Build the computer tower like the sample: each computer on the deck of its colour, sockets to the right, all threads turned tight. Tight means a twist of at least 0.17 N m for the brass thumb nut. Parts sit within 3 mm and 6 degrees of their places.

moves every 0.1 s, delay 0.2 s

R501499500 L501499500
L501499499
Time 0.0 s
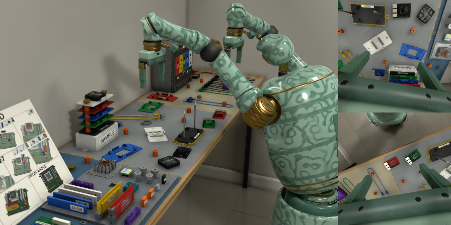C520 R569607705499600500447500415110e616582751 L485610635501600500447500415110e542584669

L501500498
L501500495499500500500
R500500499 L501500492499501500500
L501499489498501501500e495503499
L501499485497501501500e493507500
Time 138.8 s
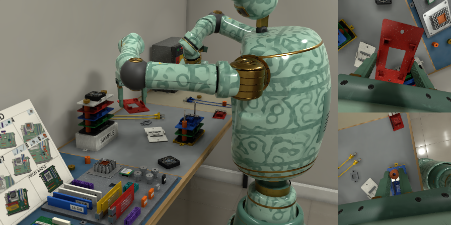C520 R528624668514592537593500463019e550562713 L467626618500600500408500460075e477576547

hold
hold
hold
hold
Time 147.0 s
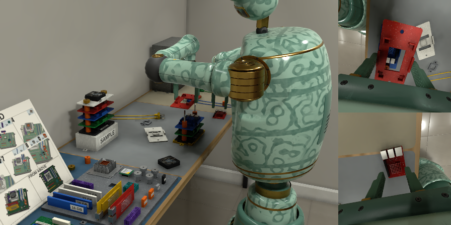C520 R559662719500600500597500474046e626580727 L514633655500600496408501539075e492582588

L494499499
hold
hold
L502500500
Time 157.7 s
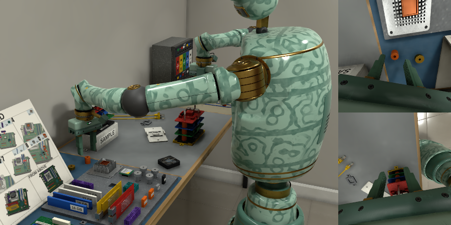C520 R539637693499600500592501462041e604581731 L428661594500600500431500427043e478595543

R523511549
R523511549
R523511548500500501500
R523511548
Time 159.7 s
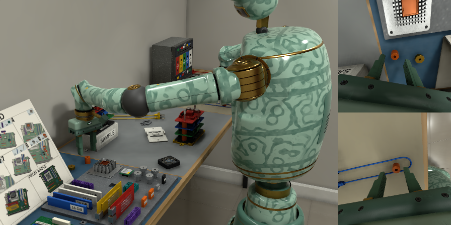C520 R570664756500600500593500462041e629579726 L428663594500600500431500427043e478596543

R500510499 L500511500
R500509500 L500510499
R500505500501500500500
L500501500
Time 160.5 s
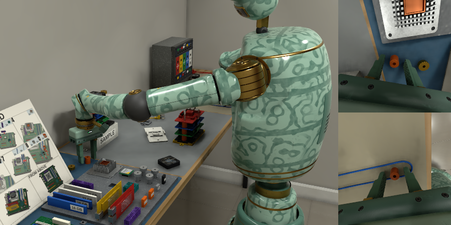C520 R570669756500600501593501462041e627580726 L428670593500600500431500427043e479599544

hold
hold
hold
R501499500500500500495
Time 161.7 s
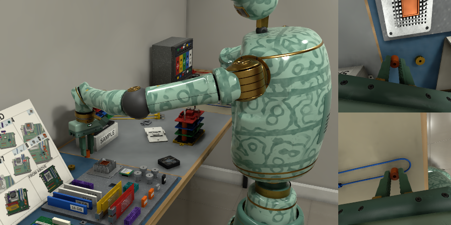C520 R570661756500600501593501462018e630579725 L429659594499600500431500427019e478595541

R500473500 L529472517500511499500
R502485499 L538481521500514500500
R500494500 L543484525500516500500
L545486526499517499500
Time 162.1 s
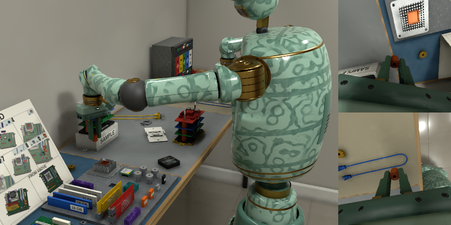C520 R571651756500600501592501462018e633578724 L439647600499600500421500438019e477588538

L545487526499517499500
L546487526500518499500
L546486526500518499500
L545486526500517499500
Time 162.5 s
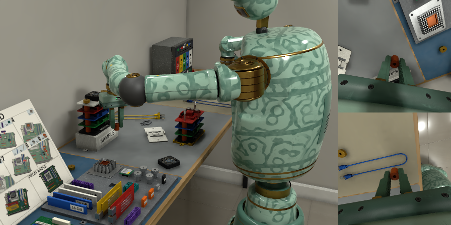C520 R570650756500600500592500462018e633578724 L458641611499600500408499460019e476585541

L544487526500517499500
L544487526500517500500
L545487526500517500500
L545487526500517500500
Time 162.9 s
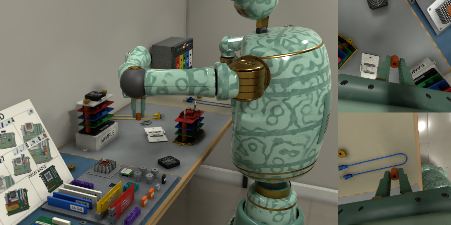C520 R570650756500600501592500462018e633578724 L477636622500600500401500484019e477582550

L545488526500517499500
L544491526500517499500
L545494526500517499500
L545497526501517500500
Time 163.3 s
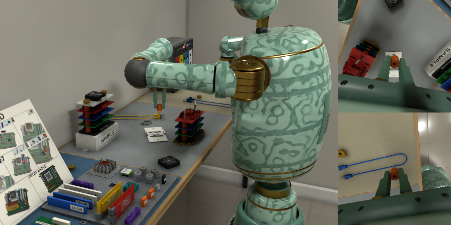C520 R570650756500600501592500462018e633578724 L496631634500600500401500510019e480578564

L543498525501516500500e515504534
L537499521500514500500e515505530
L528500516500510500500
L515500509501506500500
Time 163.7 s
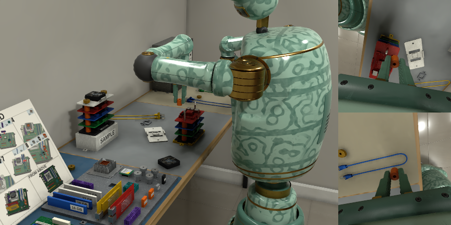C520 R570650756500600501592500462018e633578724 L514630644500600500406500533019e486578578

hold
L500499499
hold
hold
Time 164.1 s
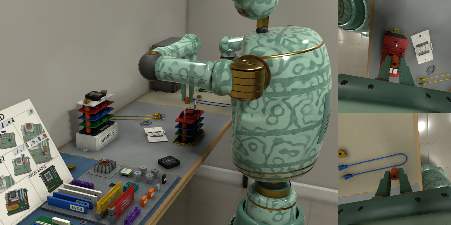C520 R570650756500600501592500462018e633578724 L518630647500600501408500538019e488579581

hold
hold
L500500499
hold
L500500500
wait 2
L498502494
L495505485499499499500
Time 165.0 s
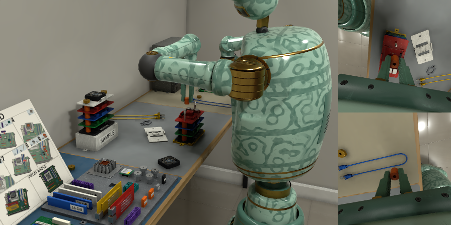C520 R570650756500600501592500462018e633578724 L518630647500600500408500538019e488579581

L494507482
L496508488
L499508495
L501508498
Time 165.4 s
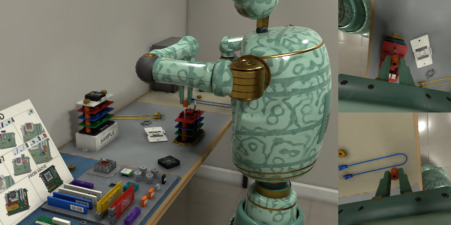C520 R570650756500600501592500462018e633578724 L516632641500600500407500537019e485580576

L500508499
L500507499
L500505500
L500502500
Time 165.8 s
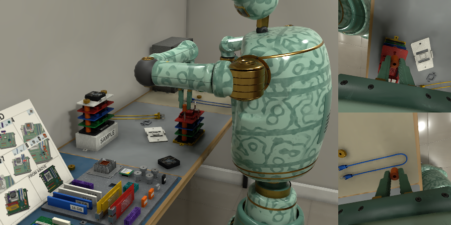C520 R570650756500600501592500462018e633578724 L516636641501600499407501537019e485583576

hold
hold
L501510500501500500500
L501520500
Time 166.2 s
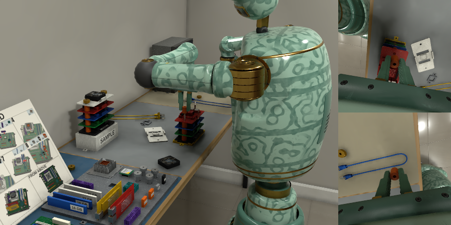C520 R570650756500600501592500462018e633578724 L516637641501600499407501537019e485583576

L501521500
L500515500501500500513
L501508500
L500502500500500500500
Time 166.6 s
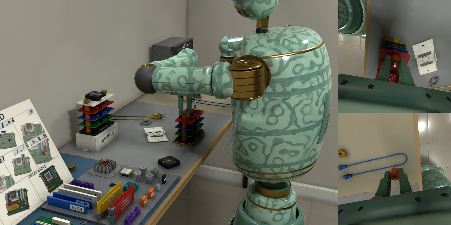C520 R570650756500600501592500462018e633578724 L516644641501600500407501537024e485589575

hold
hold
hold
R493495485 L501483499
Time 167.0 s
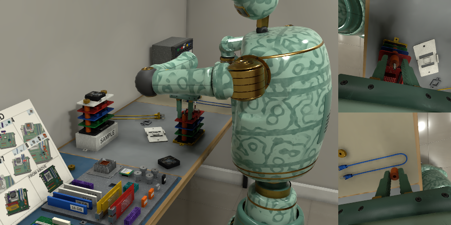C520 R570650756500600501592500462018e633578724 L516646641501600500407500537032e485590575

R486491470 L499467500500499500512
R481488460 L487462503500495500500e497474499
R478487456499500499500 L473468506500491500531e497479497
R477487454 L460477510500487500500e498485497
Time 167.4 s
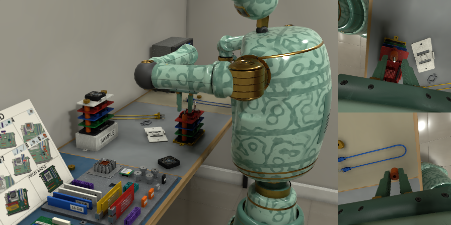C520 R565647746500600501592501462018e633577724 L514635641501600501406500534032e484582575

R477487454 L453487512500484500540e500491500
R478487455 L453502512500481500538e501501502
R478487455 L456517511500479501519e502511504
R477487455 L465533509500480501500
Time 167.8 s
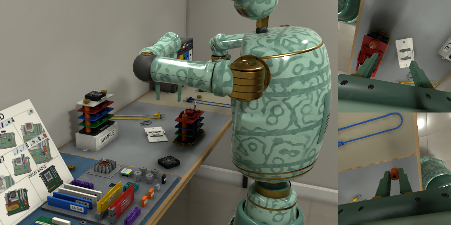C520 R555642726500600501592500462018e627578726 L495629646501600500401501512081e484578575

R478487455 L475541506500482501505
R478487454499499500500 L483540504500485501500
R478487455 L489532503501489501500
R477487455e455500505 L494519501501494501500
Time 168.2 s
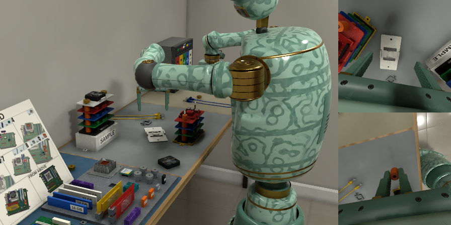C520 R545636707500600501593500462018e613581730 L483644649501600499401501485096e486587577

R478488455e450496501
R479489454
R479491454 L501500500
R480494453
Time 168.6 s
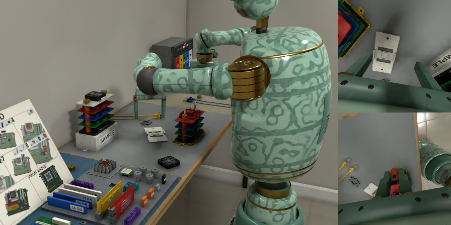C520 R535631688500600500593500462018e593580731 L482649649500600500402500480096e486590577

R482497454500500499500
R485498461
R489499470499500500500
R494500484
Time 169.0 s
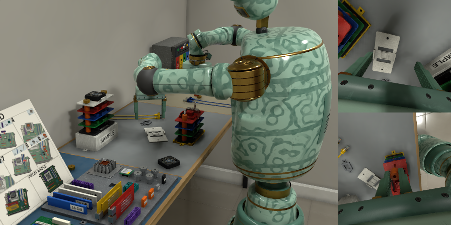C520 R527630669501600501593500462018e570578726 L481649649500600500402500480096e486590578

hold
hold
hold
R501500501
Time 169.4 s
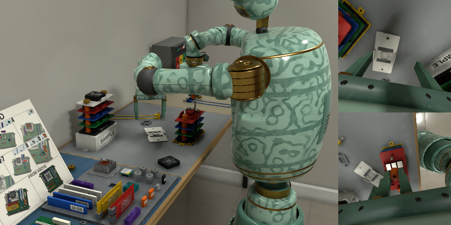C520 R525630665500600500593500462018e566578724 L482649650500600500402500480096e486590578

R504503509
R506506516501500501500
R506508515
R503508508
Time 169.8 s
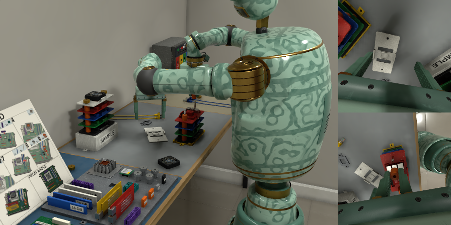C520 R526631668500600500593500462018e570579726 L482649649500600500402500480096e486590577

R501507502
R500507500
R501507500
R501506500
